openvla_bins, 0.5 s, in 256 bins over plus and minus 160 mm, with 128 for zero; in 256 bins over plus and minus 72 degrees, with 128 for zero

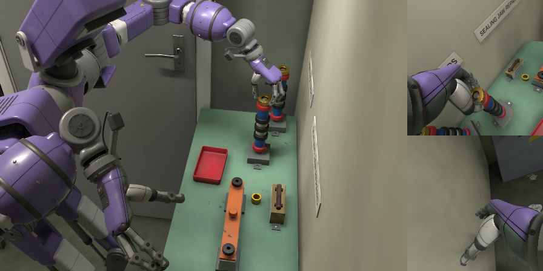R -56 155 735, 85 43 30, -21 80 -56, 96, tips 15 -12 123, 21 106 124, 4 106 125, -13 107 122. L 195 -117 1407, 0 76 65, -87 -32 38, 34, tips 16 -21 124, 25 -70 126, 5 -70 125, -10 -43 56. Base. Camera 1852, 0 -76 -65

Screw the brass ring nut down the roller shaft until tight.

128 128 128 128 128 128 255 128 128 128 128 128 128 128 128 128 128 128 128 128 129 127 127 155 150 52 128 128 128 128 128 128 128 128 128 128 128 128 128 128 128
